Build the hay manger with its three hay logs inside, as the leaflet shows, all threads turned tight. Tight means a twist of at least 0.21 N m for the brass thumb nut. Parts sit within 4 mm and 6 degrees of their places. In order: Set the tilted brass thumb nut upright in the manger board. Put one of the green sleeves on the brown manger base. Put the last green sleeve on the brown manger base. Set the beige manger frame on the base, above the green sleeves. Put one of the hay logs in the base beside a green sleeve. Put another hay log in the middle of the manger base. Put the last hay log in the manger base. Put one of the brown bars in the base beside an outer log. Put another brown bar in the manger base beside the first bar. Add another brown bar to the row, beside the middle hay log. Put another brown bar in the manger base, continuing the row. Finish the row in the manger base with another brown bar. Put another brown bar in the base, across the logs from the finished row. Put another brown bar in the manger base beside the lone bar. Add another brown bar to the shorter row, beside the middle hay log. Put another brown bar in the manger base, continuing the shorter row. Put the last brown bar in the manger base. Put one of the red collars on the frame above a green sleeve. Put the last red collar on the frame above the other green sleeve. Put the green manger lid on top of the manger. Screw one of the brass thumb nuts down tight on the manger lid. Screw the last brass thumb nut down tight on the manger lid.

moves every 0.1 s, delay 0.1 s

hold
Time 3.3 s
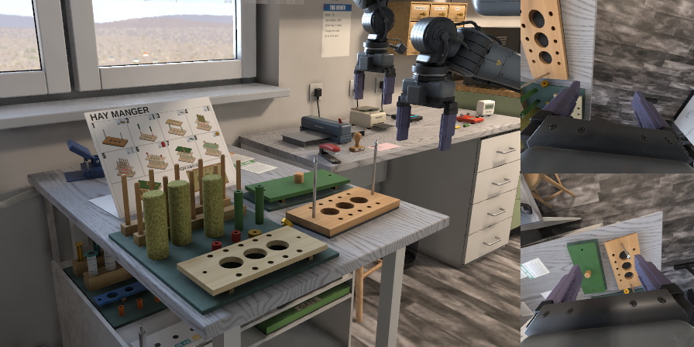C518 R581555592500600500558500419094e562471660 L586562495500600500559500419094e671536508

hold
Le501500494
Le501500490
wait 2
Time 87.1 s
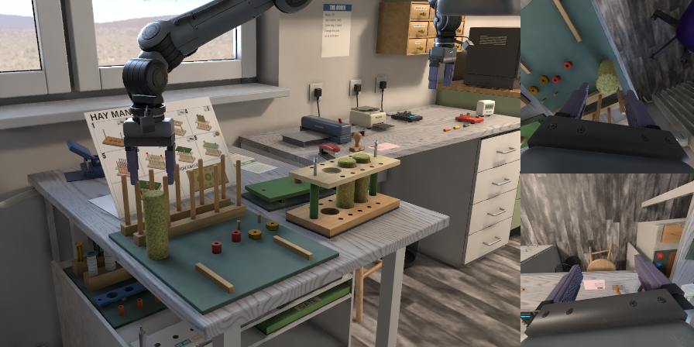C518 R653554665500600500429500430094e719471692 L444581490500600501400500498066e516481510

hold
hold
hold
hold
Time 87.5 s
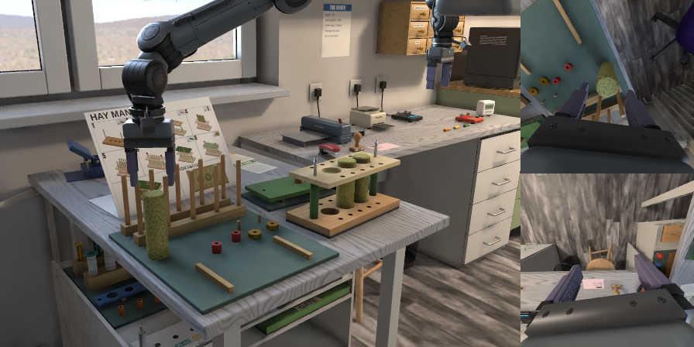C518 R653555665500600500429500429094e716471695 L445581489500600500400500497066e515481510

hold
L501500499
L501500498
hold
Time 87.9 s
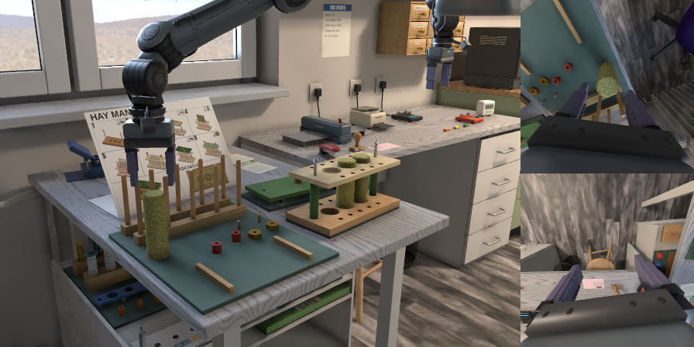C518 R652555665500600500429500429094e716471694 L445581489500600500400500497066e515481510

L500500499
hold
hold
hold
L500506500
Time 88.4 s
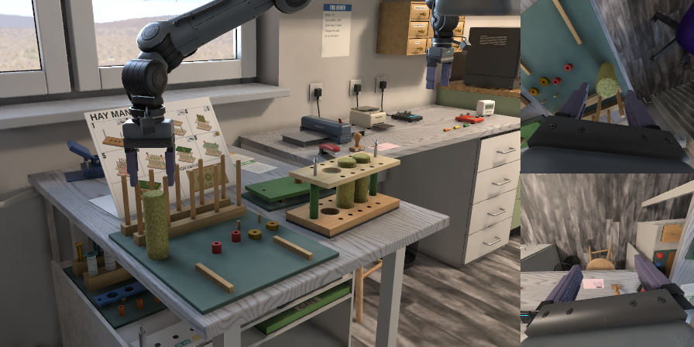C518 R652555665500600500429500429094e716471695 L445581488500600500400500497066e515481510

L500513501
L501516501
L500516500
L499513499
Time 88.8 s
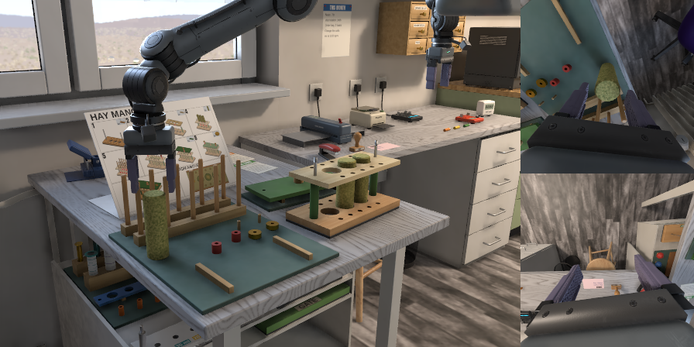C518 R652555666500600500429500429094e716471695 L445585489500600500400500497066e516486512

L500509500
L500504500
L499501500
hold
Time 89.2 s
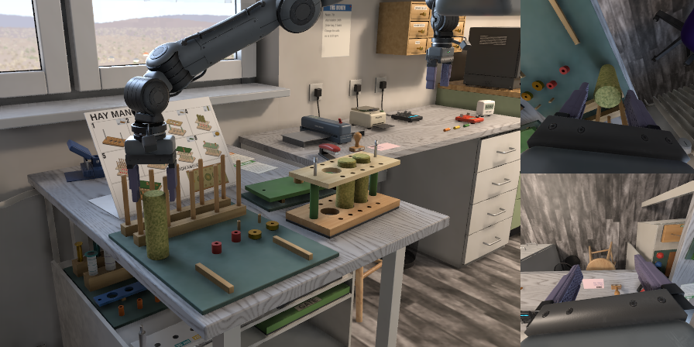C518 R652555665500600500429500429094e716471695 L445589489500600500400500497066e518491513

L500500500500500500470
hold
hold
hold
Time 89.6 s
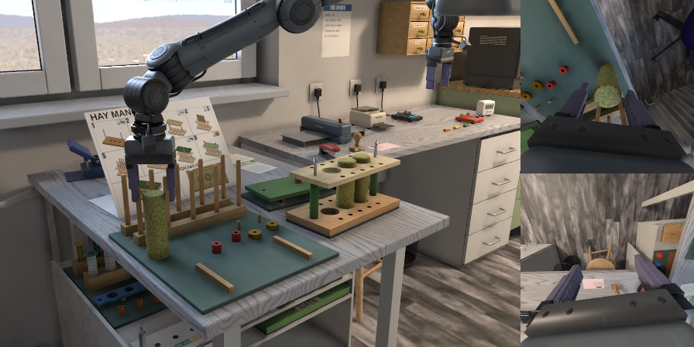C518 R652555665500600500429500429094e716471695 L445590489500600500400500497066e518492513

hold
hold
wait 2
R500498500 L500499500
R500493500e500493500 L500493500e500493500
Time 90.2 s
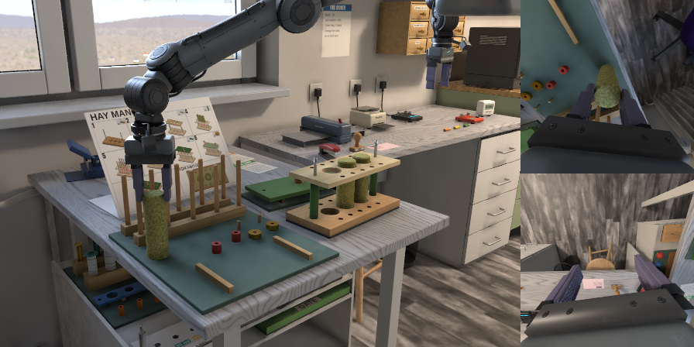C518 R652555665500600500429500429094e716471695 L445590489500600500400500497047e518492513

R500486500e500485500 L500485500e500485500
R499479500e500480500 L500478500e499477500
R500474500e500478500 L500474500e498473499
R500475500e500477500 L500474500e498474499
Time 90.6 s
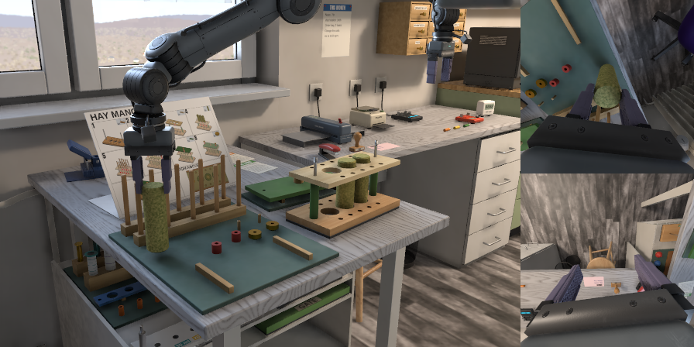C518 R652548665500600500429500429094e716465695 L445584489500600500400500497047e518485513

R499478500e500478500 L500477501e499477500
R500479500e500479500 L500479501e500478500
R500479500e500479500 L500479500e500479500
R500480500e500480500 L500480500e500480500
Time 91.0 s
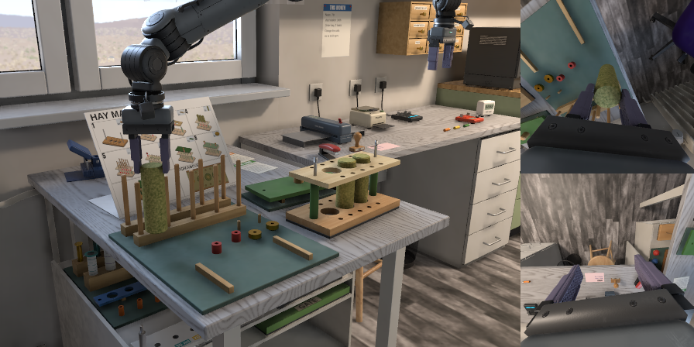C518 R652538665500600500429500429094e716455695 L445573489500600500400500497047e517475513

R500482500e500481500 L500481500e500481500
R500483500e500481500 L500481500e500482500
R499485500e499483500 L500485499e502486501
R499492500e499489500 L500492500e503493501
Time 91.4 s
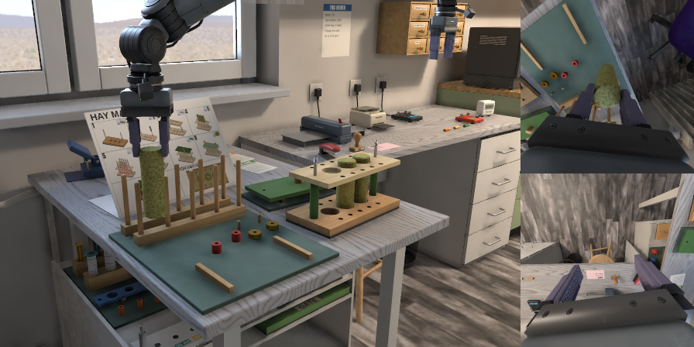C518 R653530665500600500429500429094e716447695 L445565489500600500400500497047e517466513

hold
R501500500
hold
L499499499
